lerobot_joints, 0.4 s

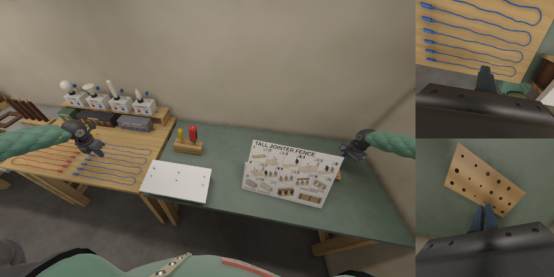R joints 73 66 -109 66 98 -55 -114, 731 -766 79, 1 0 -100, 92 40 1, 6. L joints 53 83 -79 106 -104 61 19, 607 614 184, 9 -1 -100, -11 -99 0, 0. Torso joints 906. Base. Camera 141 5 864, 67 4 -74, 7 -100 0
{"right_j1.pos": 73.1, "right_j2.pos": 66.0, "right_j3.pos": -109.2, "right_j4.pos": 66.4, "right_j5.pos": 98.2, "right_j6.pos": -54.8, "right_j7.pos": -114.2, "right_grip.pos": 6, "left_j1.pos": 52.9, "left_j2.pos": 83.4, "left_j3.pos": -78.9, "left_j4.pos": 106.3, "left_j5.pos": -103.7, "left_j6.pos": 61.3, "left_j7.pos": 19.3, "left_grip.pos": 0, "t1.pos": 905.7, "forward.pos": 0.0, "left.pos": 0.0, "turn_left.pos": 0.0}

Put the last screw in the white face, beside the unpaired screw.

{"right_j1.pos": 77.6, "right_j2.pos": 67.6, "right_j3.pos": -110.9, "right_j4.pos": 74.0, "right_j5.pos": 94.6, "right_j6.pos": -56.9, "right_j7.pos": -107.3, "right_grip.pos": 0, "left_j1.pos": 52.8, "left_j2.pos": 83.3, "left_j3.pos": -78.9, "left_j4.pos": 106.1, "left_j5.pos": -103.7, "left_j6.pos": 61.3, "left_j7.pos": 19.3, "left_grip.pos": 0, "t1.pos": 906.3, "forward.pos": -0.1, "left.pos": -0.1, "turn_left.pos": 0.0}
